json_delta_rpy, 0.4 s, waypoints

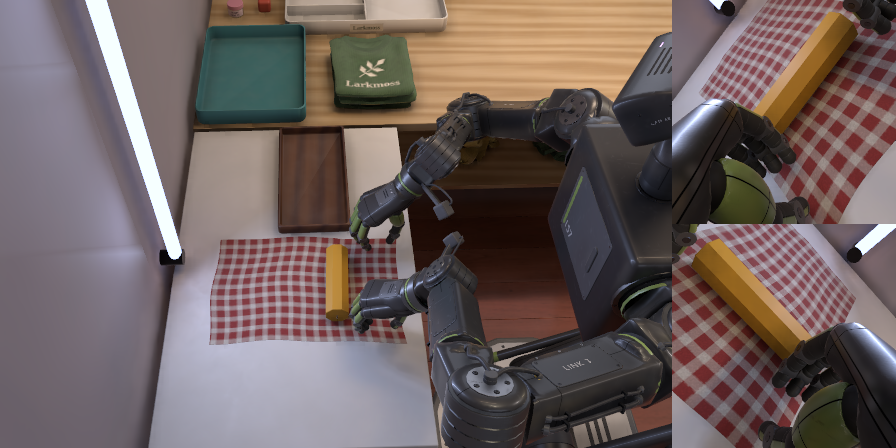R 404 -160 44, -1 -1 -100, 98 20 -1, 30, tips 15 24 124, 21 69 126, 4 69 126, -12 70 122, -28 72 109. L 407 15 42, 0 0 -100, -92 39 0, 29, tips 15 -25 124, 21 -69 126, 4 -69 125, -12 -70 121, -28 -72 109. Base. Camera 503 644 1085, -1 -63 -78, -100 2 0

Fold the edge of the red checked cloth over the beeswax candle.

{"right": {"position": {"x": -6.0, "y": -1.2, "z": -29.4}, "rotation": {"roll": -0.4, "pitch": 0.5, "yaw": 0.0}, "thumb": {"thumb_x": 0.2, "thumb_y": 0.1, "thumb_z": 0.4}, "index": {"index_x": -0.1, "index_y": -0.4, "index_z": 0.3}, "middle": {"middle_x": 0.0, "middle_y": 0.5, "middle_z": -0.3}, "ring": {"ring_x": 0.0, "ring_y": -0.1, "ring_z": 0.0}, "little": {"little_x": 0.1, "little_y": 0.5, "little_z": -0.2}}, "left": {"position": {"x": -9.3, "y": -0.1, "z": -28.4}, "rotation": {"roll": 0.0, "pitch": 0.1, "yaw": -0.5}, "thumb": {"thumb_x": 0.1, "thumb_y": 0.3, "thumb_z": 0.1}, "index": {"index_x": 0.0, "index_y": 0.6, "index_z": -0.5}, "middle": {"middle_x": -0.1, "middle_y": -0.7, "middle_z": 0.1}, "ring": {"ring_x": 0.0, "ring_y": -0.7, "ring_z": 0.0}, "little": {"little_x": -0.1, "little_y": 0.2, "little_z": 0.0}}}
